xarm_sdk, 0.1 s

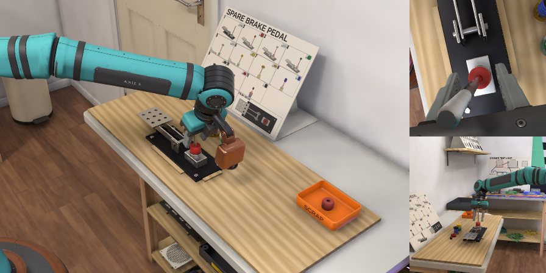R 515 -478 94, 15 39 -91, 93 -37 0, 45. Camera -416 -1116 887, 69 45 -57, 54 -84 -1
arm.set_servo_cartesian([514.7, -478.3, 94.2, 180.0, -25.0, 68.6])
arm.set_gripper_position(347)

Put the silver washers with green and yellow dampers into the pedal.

arm.set_servo_cartesian([514.6, -477.5, 143.8, 180.0, -24.9, 68.6])
